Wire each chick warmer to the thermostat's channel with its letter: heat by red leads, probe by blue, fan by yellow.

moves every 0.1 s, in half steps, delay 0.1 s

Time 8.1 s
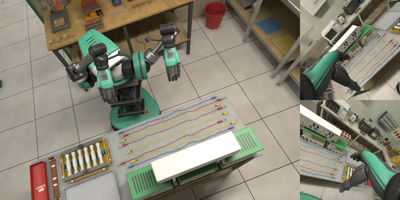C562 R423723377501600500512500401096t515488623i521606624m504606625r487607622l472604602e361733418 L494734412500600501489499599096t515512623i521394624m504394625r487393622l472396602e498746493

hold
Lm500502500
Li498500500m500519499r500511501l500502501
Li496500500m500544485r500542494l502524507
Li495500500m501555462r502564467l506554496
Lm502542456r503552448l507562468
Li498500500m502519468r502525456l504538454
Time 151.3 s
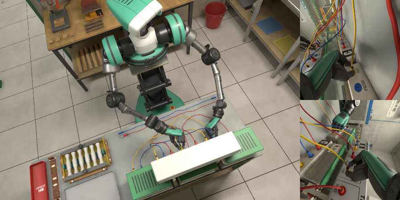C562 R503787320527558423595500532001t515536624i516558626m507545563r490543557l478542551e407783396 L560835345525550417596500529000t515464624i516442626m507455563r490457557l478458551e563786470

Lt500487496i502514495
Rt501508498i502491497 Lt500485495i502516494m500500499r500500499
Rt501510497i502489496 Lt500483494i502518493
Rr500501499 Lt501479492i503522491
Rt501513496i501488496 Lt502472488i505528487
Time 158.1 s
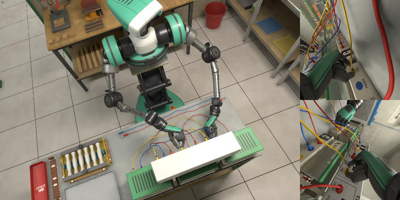C562 R502788322526541413595507532006t515532625i515562625m506544570r490539564l479540558e402788399 L559835348534541415594493534007t515469624i516438625m507456574r490460565l479462558e564787475

Rt500499500i500501500m500500502r500501501l500499501 Ll500499501
R501498502t501499499i500501500m500500502r500501501 Lt500501500
R499494503m500500502r500501501l500499501 L499496503l500500501
R499490505t500499500m500500502r500500501 L499488505
R494482513 L494478513
R491476524 L491468524
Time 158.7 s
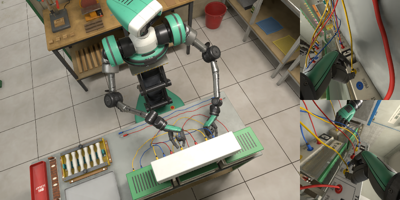C562 R502787323526541413595507532009t515530624i515564625m506544574r490540566l478539559e401787399 L559834349534541415594493534008t515470624i515437625m507456574r490460566l478461559e566785477

R481470539 L485462541
R472470547500504500500 L481458553501498502500
R471478538500506500500 L481468546501496502500
R474488523502506499500 L483482534502496503500e534432506
R477494512503506501500 L477488523503498505500e508488521
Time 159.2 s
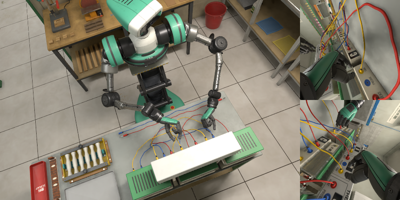C562 R496780333524541412596507529009t515530625i515564625m506544574r490540566l478539559e395790401 L555825360537541417593492537008t515470624i515437625m507456574r490460567l478461559e576770483

R477496509500508500500 L485488525504496507500e490534541
R476494510500508500500 L498490527503492505500e485542546
R464494510502512499500 L496488533505490504500e483538542
R437496503502522499500e471518522 L488488542509482507500e475550552
R411502495502530496500e460522531 L487490552511472510500e465556558
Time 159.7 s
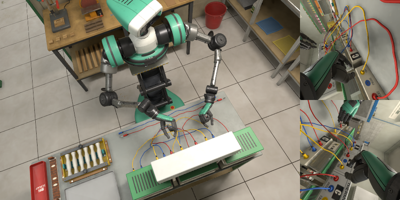C562 R488779335516542411598506521009t515530625i515564625m506544574r490540566l478539559e390792405 L553822367540546421590495543009t515470624i515437625m507456574r490460567l478461559e572779495

R397504492502536496500e455520534 L486490555512466512500e463552555
R395502488502538496500e457514533 L489488556513464513500e462544546
R397504487503538498500e461512532 L492490556513464513500
R402510491503538498500 L496492556512464512500
R407522500503538498500 L502490555510464508500
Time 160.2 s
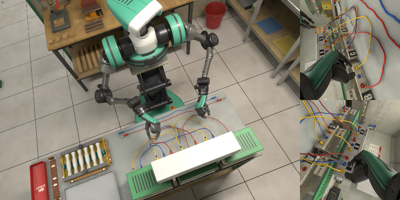C562 R460780333489543411599503489009t515530625i515564625m506544574r490540566l478539559e378796414 L550821383555560442574498568009t515470624i515437625m507456574r490460567l478461559e563790508

R416536511503538498500 L509490555507464508500
R424550522502540499500 L520492553503462505500
R432564531501540497500 L530500550499462503500
R439572539502538496500 L538508545497462499500
R441576542503538498500 L542516540499462498500
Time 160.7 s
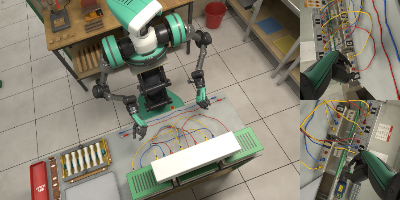C562 R439792338461546420590500456009t515530625i515564625m506544574r490540566l478539559e372803429 L556819398568564464547499588009t515470624i515437625m507456574r490460567l478461559e553796518

R442578544503540498500 L545520536500462496500
R441580542503540498500 L548524534500462496500
R443580541503538498500 L549526531498462497500
R448576538503538498500 L546528531500462496500
R457572533503538498500 L541528529499462494500
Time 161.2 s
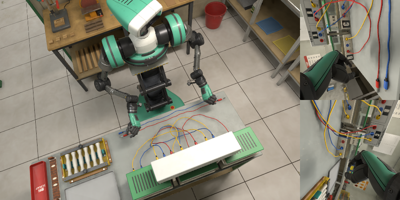C562 R421814351436549441567499426009t515530625i515564625m506544574r490540566l478539559e372808447 L571826410579561492510500600009t515470624i515437625m507456574r490460567l478461559e541803521

R463570527503538498500 L533528527499462491500
R468568521503538498500 L526532524501462490500
R474562515503536498500 L519530521502464492500e466524474
R481552511501530497500 L515528517502468492500
R485540509501524497500 L513524513502474492500
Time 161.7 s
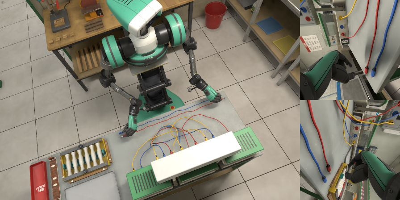C562 R413829357423552464542500409009t515530625i515564625m506544574r490540566l478539559e381812454 L577832417581556517479500598009t515470624i515437625m507456574r490460567l478461559e531810516

R488528507502518499500 L508514509501482495500
R493516504502510499500 L503508505501490497500
hold
R500502500500502500500
hold
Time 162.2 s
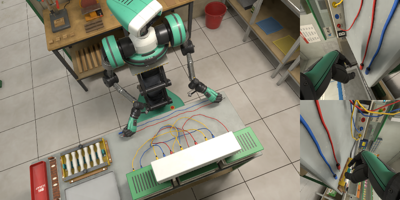C562 R410835358420553473532500405009t515530625i515564625m506544574r490540566l478539559e384813455 L579835419581553527468500595009t515470624i515437625m507456574r490460567l478461559e528811513

hold
R500512500 L502514499500498500500
R500526500 L503528498500494500500
R500538500 L505540497500492500500
R500542500 L504542495500494500500
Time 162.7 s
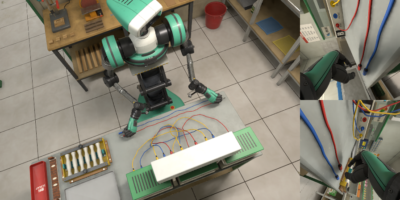C562 R410838358419553474531500405009t515530625i515564625m506544574r490540566l478539559e384813455 L579839419580553529465500594009t515470624i515437625m507456574r490460567l478461559e527812511

R500534500500502500500 L503534493
R500520500 L501522495
R500508500
hold
Rt501500500 Lt502500500
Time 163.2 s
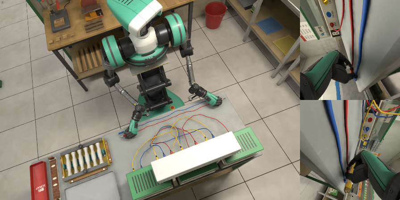C562 R410844358419553474530499405009t514530624i515564625m506544574r490540566l478539559e385814455 L580846418579552531464500593009t514470624i515437625m507456574r490460567l478461559e526812510

Rt501503500i500498500 Lt501497500i500502500
Rt501505500i500496500 Lt501495500i500504500
Rt501506500
Rt501506500i501495500 Lt501495500i500505500
Rt501505500i501494500 Lt501495500i501505500
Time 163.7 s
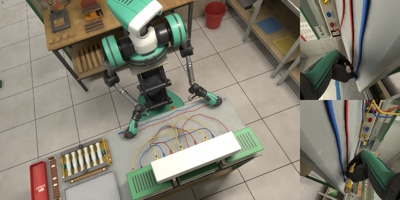C562 R410844358419553474530499405004t514534625i515563626m506544574r490540566l478539559e385814455 L580845418579553531464501593004t514466624i515439626m507456574r490460567l478461559e526812510

Ri501494500 Lt501500500i500503500
Rt501504498i501495498 Lt501495498i501506498r500500499
Rt502509496i502491496m500500498r500501498l501500498 Lt502490497i502511496m500500497r500500497l501499498
Rt502514495i503486495m500500497r500500497 Lt502487496i502513495
Ri502486495l501501497 Lm500500497r500500497l501499497
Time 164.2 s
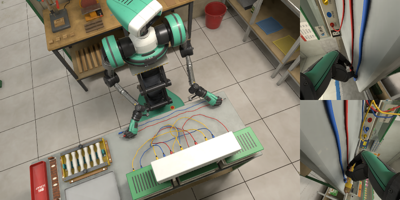C562 R410844358419553474530499405001t515537624i515561626m506544573r490540565l479539559e385814455 L580845418579552531464501593001t514465624i516441626m507456572r490460565l479461558e526812510

Rt501512496m500500497r500500497 Lt502487496i502513496m500500497r500500497
Rm500500497r500500497l501500498 Lm500500497r500500497l500500498
Rm500500497l500500498 Lm500500497r500500497l500500498
Rm500500497r500500497l500500498
Li502513495m500500497r500500497l500499498
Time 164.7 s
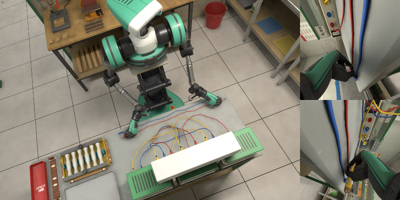C562 R410844358419553474530499405000t515537624i515561626m507544568r491540560l479540554e385814455 L580845418579552531464501593001t514465624i516441626m507456568r490460560l479460554e526812510

Rt502513495i503484494m500500497r499500497l500501498 Lt502485495i503515494m500500497l500499498
R500496500t502515495i503482494m500500497r499501498l500501498 L500496500t502483494i503517493m500500497r500499497l500499498
R500488500503498501500m500500497l500501498 L500488500m500500497l500499498
R502476496500496500500t501513496i502485495m500500497r500501499l500501498 L499474494500504500500t502485495i502514495m500499498
R504468491500490500500t501509497i502491497m500501498r500501499 L496460489500510500500t501491497i501509497m500499498r500499499
R507460484500482500500t501507498i501493498r500501499 L489446478501518502500t501492498i501507498
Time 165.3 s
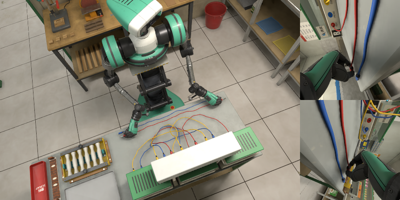C562 R411840357420553471534500406001t515536624i516560626m507545563r490541557l478542551e384813455 L579841417580553528467500594001t514465624i516441625m507455563r490459557l478458551e527812510

R512458477500474500500r500502499 L485436467501526502500r499498499
R517458469500468500500m500500501 L482430457500532500500m500500501
R519462465500462500500t501508497i501491497e454480474 L479428452500538500500
R525468464500460500500t501510497i502489496 L477428451501540502500t501491497i501509497
R529474462499460498500t501512496i502488496 L479428450501540502500t502489497i502511497
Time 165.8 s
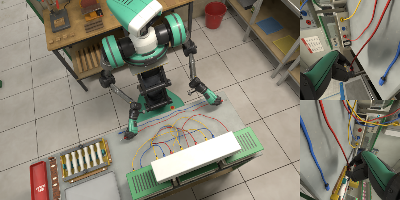C562 R415831350430553452557500418002t515536624i515560626m507545563r490543556l478542551e374809450 L575825406584553506493499600002t514465624i516441626m507455563r490457556l478458551e536809509

R530478461499462498500t501514495i502486495m500500499 L480428451501540502500t502488496i502512496m500500499
R532482460502460499500t502516495i503485495 L480428451501540502500t502486495i503514495
R535484461502460499500t502517494i503483494 L482428450501540502500t502485495i503516494
R534484459499460498500 L482428450501540502500t502483494i503517493
R535486458499460498500 L482428450499540503500
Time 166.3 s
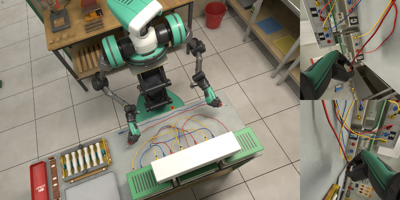C562 R425826338452554430583501444001t515537624i516560626m507545563r490543556l478542551e365803440 L570806391580555477529498596001t515464624i517441626m507455563r490457556l478458551e551802503

R536488460502460499500 L482430450499540503500
R536492462502460499500 L482430450501540502500
R535498465500460500500 L484430449501540502500
R537506469499460498500 L482438446501540502500
R539512472501458497500 L482450443499538503500
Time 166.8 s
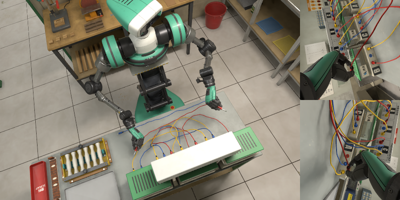C562 R436824328480554418597501476001t515537624i516560625m507545563r490543556l478542551e360792426 L564787377566556450562498579001t515464624i517441625m507455563r490457556l478458551e564791492

R538516475502458499500 L482468439499538503500
R537516476500462500500 L481484437501538502500
R526514482500472500500 L486496450501530502500
R513510487500480500500 L492502467501520502500
R509506492502484499500t502514496i502485495 L496506477499514503500t502486495i501514495
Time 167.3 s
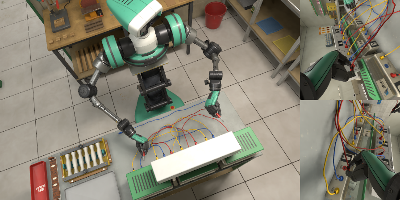C562 R446828322506554416600500508001t515537624i516560625m507545563r490543556l478542551e359778412 L559781361547557433583498556001t515464624i517441625m507455563r490457556l478458551e567785480

R508504493502486499500t502515495i502484494 L494504478499512503500t502491497i500509497l500500499
R517506497502484499500t502510497i502489496e511454463 L496504477500512500500t502492498i500507498
R510506489500488500500t501507498i501492498e514446461 L496506477500512500500
R500506481499492503500e513476476 L497506476500514500500m500500501l501500501
R497506483500490504500t501508498m500500501e509526504 L500506477501514502500
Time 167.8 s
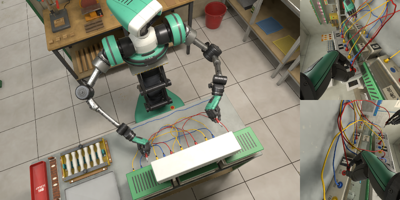C562 R449830319516554418598500520001t515536624i516560626m507545563r490543556l478542551e361767403 L557783355538558428589499546002t516465624i516440626m507455562r490457556l478458550e565784475

R506508494503484501500e512552516 L501504478500514500500
R504504491501484497500e515544514 L500502477500514500500
R503504489499486498500e519532508 L502502480500514500500
R504506491500488500500 L506504483500512500500t500492497
R503504493500492500500l500500501 L504502488
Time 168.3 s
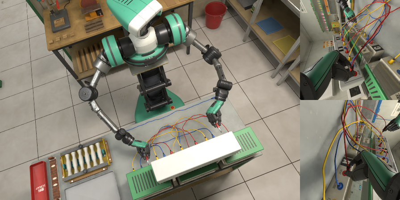C562 R450831316527555421595500532001t515536625i515561626m507545563r490543556l478542551e365777406 L557784349528558423594500534002t516465624i516440626m507455563r490457556l478458551e564783469

L502500496500502500500
hold
hold
hold
hold
